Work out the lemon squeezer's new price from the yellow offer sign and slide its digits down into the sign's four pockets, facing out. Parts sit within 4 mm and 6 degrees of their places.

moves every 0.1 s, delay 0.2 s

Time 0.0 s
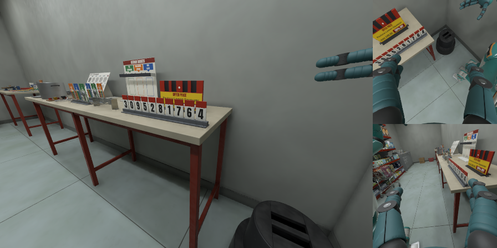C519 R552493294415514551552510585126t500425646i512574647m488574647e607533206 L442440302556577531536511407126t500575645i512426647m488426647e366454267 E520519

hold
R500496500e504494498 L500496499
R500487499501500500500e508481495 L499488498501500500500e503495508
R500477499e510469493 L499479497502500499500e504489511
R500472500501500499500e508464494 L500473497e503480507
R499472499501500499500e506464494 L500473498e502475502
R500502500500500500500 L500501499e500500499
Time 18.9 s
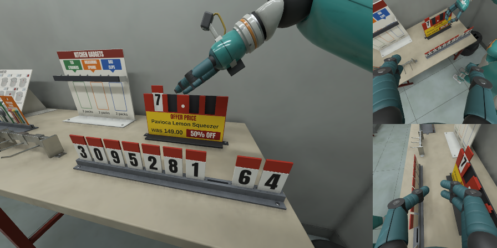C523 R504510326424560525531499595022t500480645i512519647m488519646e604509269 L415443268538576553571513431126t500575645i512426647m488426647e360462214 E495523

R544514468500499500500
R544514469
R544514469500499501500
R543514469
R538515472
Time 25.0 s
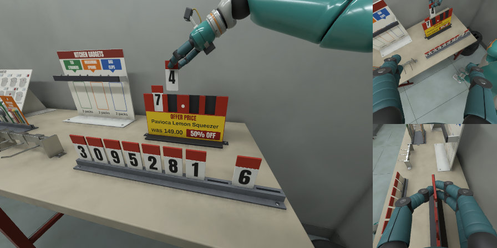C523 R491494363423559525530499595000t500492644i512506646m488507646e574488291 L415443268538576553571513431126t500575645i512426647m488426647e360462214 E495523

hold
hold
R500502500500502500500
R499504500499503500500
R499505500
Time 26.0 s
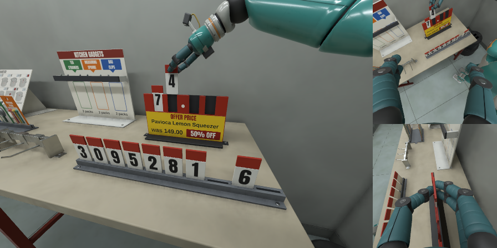C523 R490497364424560526533500595000t500492644i512506646m488507646e574489291 L415443268538576553571513431126t500575645i512426647m488426647e360462214 E495523

hold
R500501500
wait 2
R500503500
R500508500
R500516500
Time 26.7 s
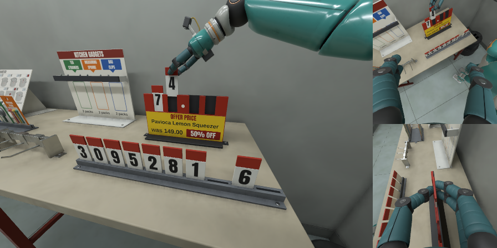C523 R490499364424560526533500595000t500492644i512506646m488507646e574490291 L415443268538576553571513431126t500575645i512426647m488426647e360462214 E495523

R500522500
R500524500
R500521500
R500517499
R500512499t500517491i500486493m500485492
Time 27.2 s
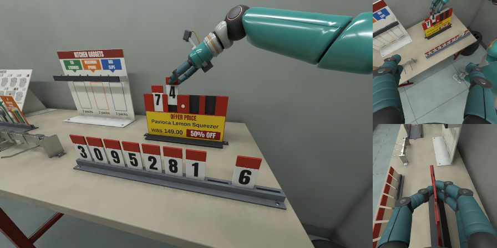C523 R490509364425560526533500595000t500492644i512506646m488507646e575496289 L415443268538576553571513431126t500575645i512426647m488426647e360462214 E495523

R500506500t500506498i500495498m500495498
R500503500t500499500i500501500m500501500
Rt500498500i500502500m500502500
Rt500497500i500503500m500503500
Rt500496500i500504500m500504500
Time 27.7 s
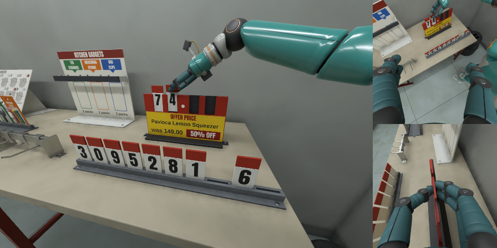C523 R490513364425560526533500595001t500490645i512508646m488509646e575498288 L415443267538576553571513431126t500575645i512426647m488426647e360462214 E495523

Rt500490500i500510500m500510500
Rt500492500m500512500
R500499501m500508500
R500495501m500503501
R500488500
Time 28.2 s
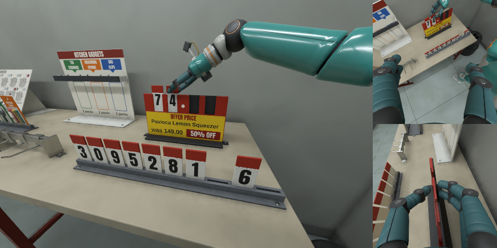C523 R490513364425560526533500595020t500481645i512517646m488519646e575498288 L415443268538576553571513431126t500575645i512426647m488426647e360462214 E495523

R500479499
R499474496m500499500
R496475482
R493482467e517498497
R490495457500500499500
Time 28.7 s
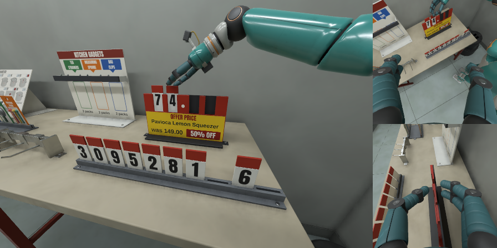C523 R490504362425560526533500594022t500480645i512519646m488520647e576494289 L415443268538576553571513431126t500575645i512426647m488426647e360462214 E495523

R486506455500499499500
R483516456499499499500
R481521458499499498500
R480525460
R480526461500499499500
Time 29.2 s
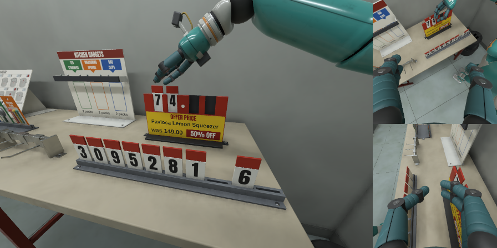C523 R482506339426562526532500595022t500480645i512519646m488520647e582500285 L415443268538576553571513431126t500575645i512426647m488426647e360462214 E495523

R480525462500499499500
R482525465500499499500
R485525471
R488525477499499499500
R493523486
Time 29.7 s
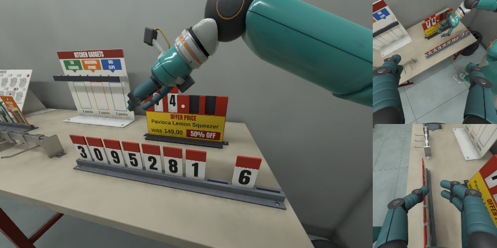C523 R471520319427564524531499595022t500480645i512519646m488520647e580511281 L415443268538576553571513431126t500575645i512426647m488426647e360462214 E495523

R496520492
R498513497
R499508499
R500504500
hold
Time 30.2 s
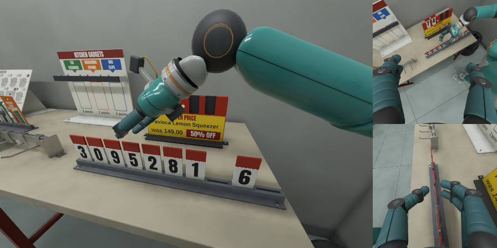C523 R468530314427564524530499595022t500480645i512519646m488520647e579516278 L415443268538576553571513431126t500575645i512426647m488426647e360462214 E495523

hold
R500501500
R501503500
R501507500
R501513501
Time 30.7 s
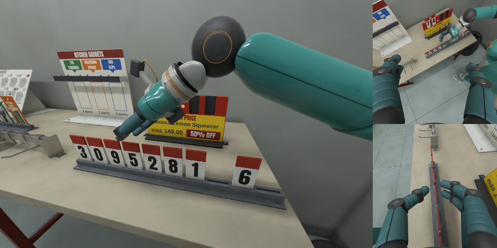C523 R468531314427564523530500595022t500480645i512519646m488520647e579516278 L415443268538576553571513431126t500575645i512426647m488426647e360462214 E495523

R501517501e503505496
R500517501e503505496
R500514500t500503501i500497501m500496500
R500510499t500504501i500496501m500495500
R500506500t500504500i500495500m500495500
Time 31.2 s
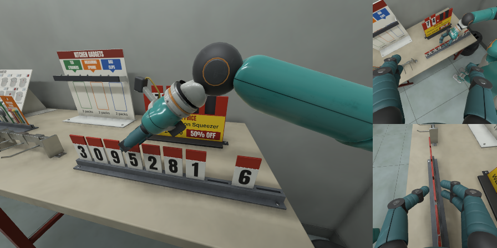C523 R469539314427564523530499595021t500480645i512518646m488519647e580519276 L415443268538576553571513431126t500575645i512426647m488426647e360462214 E495523

Rt500506500i500494500m500495500
R500501500t500506500i500494500m500495500
Rt500505500i500494500m500495500
Rt500505500i500494500m500495500
Rt500506500i500494500m500495500
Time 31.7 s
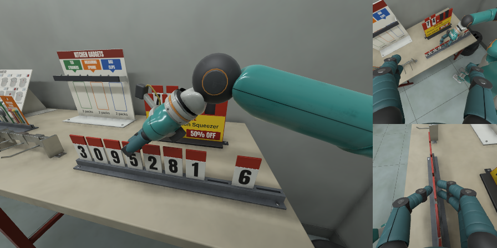C523 R469541314427565523530500595006t500488646i512511647m488512647e580520275 L415443268538576553571513431126t500575645i512426647m488426647e360462214 E495523

Rm500494500
R500499500t500505498i500495498m500496498
R500495500t500514492i500488494m500488494
R500488501t500523485i500481489m500482490
R500477501t500525484i500480489m500480490
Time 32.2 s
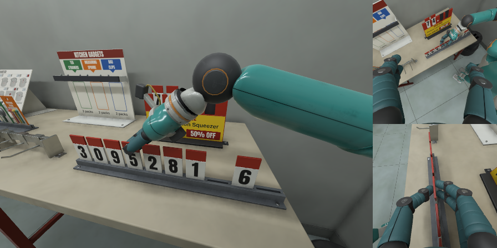C523 R469540314427565523530499595000t500491646i512507647m488508647e580519275 L415443268538576553571513431126t500575645i512426647m488426647e360462214 E495523

R501467501t500525485i500480489m500480490
R502458506
R503452513
R508452521i500479489
R515457527
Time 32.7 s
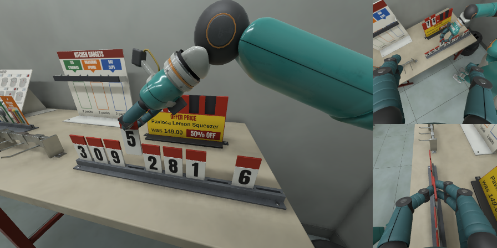C523 R470521317427564524530499595000t500492645i512507647m488508646e579510282 L415443268538576553571513431126t500575645i512426647m488426647e360462214 E495523

R525463529e513472509
R533468530
R538472530
R539475529
R539475528
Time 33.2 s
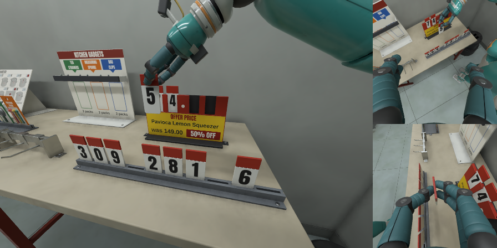C523 R484501332427564523530500595000t500492645i512506647m488508646e586497286 L415443268538576553571513431126t500575645i512426647m488426647e360462214 E495523

R539475529501501499500
R539476532
R535480533
R525489535
R515501535500500500500
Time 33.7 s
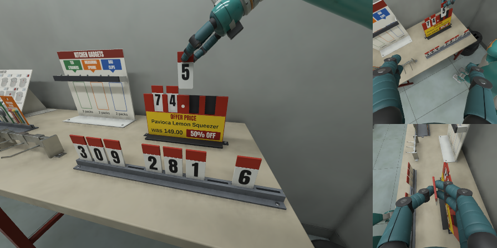C523 R506487348428564524531499595000t500492645i512506647m488508646e592487286 L415443268538576553571513431126t500575645i512426647m488426647e360462214 E495523

R507513524
R503519512
R501517504
R500510500
hold
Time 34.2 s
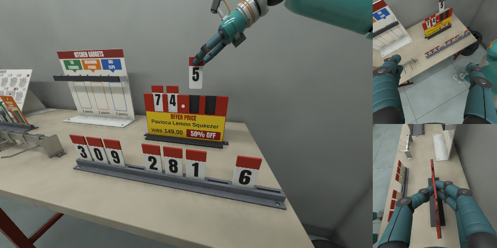C523 R510493359427564524531499595000t500492645i512506647m488508646e589488287 L416443268538576553571513431126t500575645i512426647m488426647e360462214 E495523

R500503500
hold
hold
hold
R498501500499502500500
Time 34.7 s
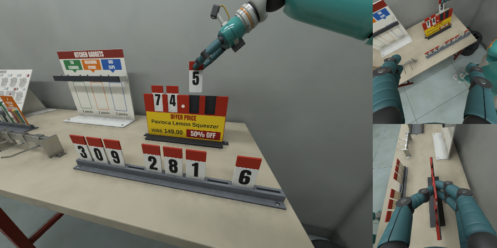C523 R510494359428564525531499595000t500492645i512506647m488508646e589489287 L415443268538576553571513431126t500575645i512426647m488426647e360462214 E495523

R497503500499503500500
R498505500
R500505500
R500505500
R500505500
R500505500
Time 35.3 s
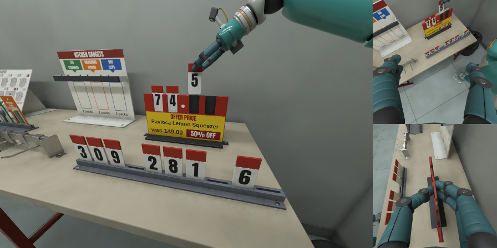C523 R510496359428565526534500594000t500492645i512506647m488508646e589490286 L415443268538576553571513431126t500575645i512426647m488426647e360462214 E495523

R500505500
hold
hold
hold
R500504500
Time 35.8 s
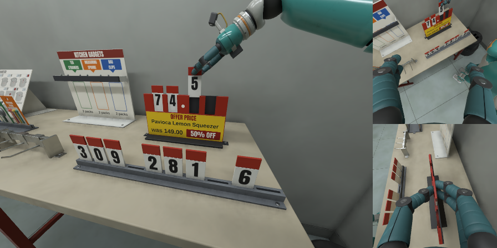C523 R510498359428565526533500594000t500492645i512506647m488508646e589491286 L415443268538576553571513431126t500575645i512426647m488426647e360462214 E495523

R501508500
R500516499
R500521499
R500524500
R500521500500500501500
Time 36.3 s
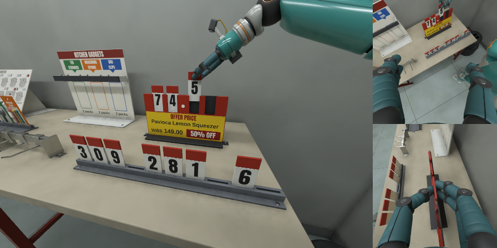C523 R510505359428565526534500594000t500492645i512506647m488508646e589495285 L415443268538576553571513431126t500575645i512426647m488426647e360462214 E495523

R500517500
R500511500t500518490i500484492m500484492
R500506500t500506497i500494498m500494498
R500503500t500499500i500501500m500501500
Rt500498500i500502500m500502500
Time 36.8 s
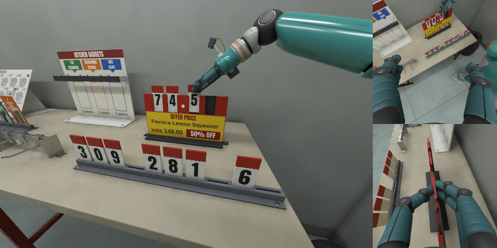C523 R510512359428564526534500594000t500492645i512506647m488508646e589499283 L415443268538576553571513431126t500575645i512426647m488426647e360462214 E495523

Rt500498500i500504500m500504500
Rt500497500i500504500m500504500
Rt500489500i500511500m500511500
Rt500491500
R500499500i500507500m500506500
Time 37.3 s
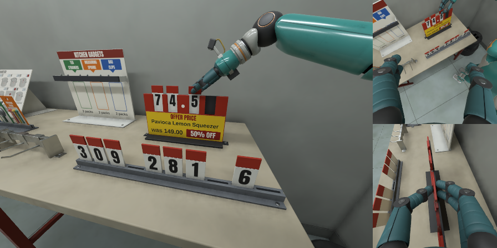C523 R510513359428564526534500594010t500486645i512512647m488514647e589499283 L415443268538576553571513431126t500575645i512426647m488426647e360462214 E495523

R500495500
R500489500
R500479500e502486504
R499473496
R496474481
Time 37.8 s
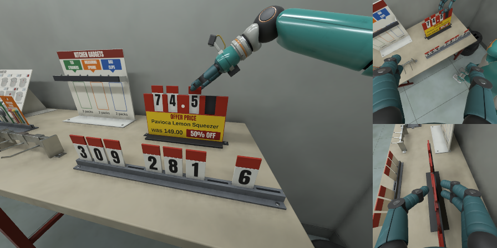C523 R510508359428564526534500594023t500480645i512519647m488520647e590496284 L415443268538576553571513431126t500575645i512426647m488426647e360462214 E495523

R491483466
R482495460
R473504461
R464512469499499499500
R457515476
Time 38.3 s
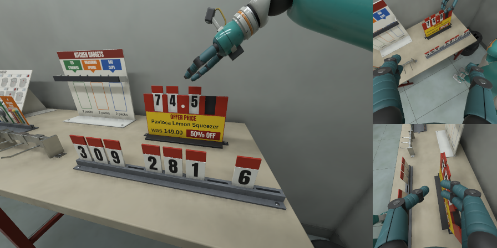C523 R501500343428564525532500595023t500480645i512519647m488520647e594495284 L416442267537576553572513432126t500575645i512426647m488426647e361461212 E495523

R454516481500499500500
R455516483500499500500
R455516483
R454517483500499500500
R454517483
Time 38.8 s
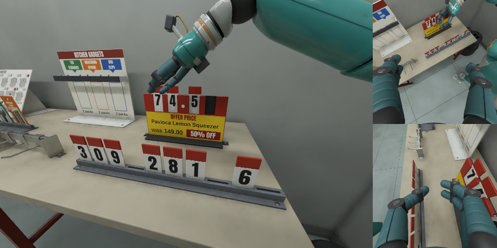C523 R477511332428565524532500595023t500480645i512519647m488520647e580502285 L416443268538576553571513431126t500575645i512426647m488426647e360462214 E495523

R454516483501499499500
R455517483
R458517484e467504500
R464518487
R472519490500500500500
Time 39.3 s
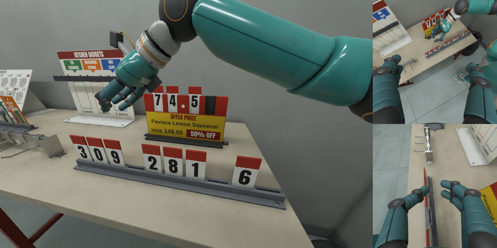C523 R453520323429566524531499595023t500480645i512519647m488520647e561506287 L415443268538576553571513431126t500575645i512426647m488426647e360462214 E495523

R482520493
R490519496
R496514498
R499508499
R500504500
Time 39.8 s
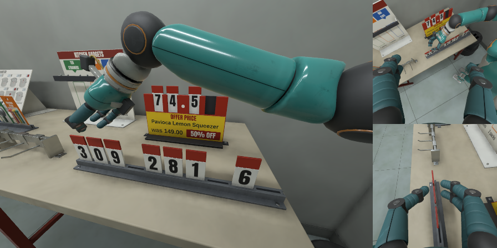C523 R443530320429566524531499595023t500480645i512519647m488520647e554510284 L415443268538576553571513431126t500575645i512426647m488426647e360462214 E495523

hold
hold
hold
R500503500
R501507500
R501512500
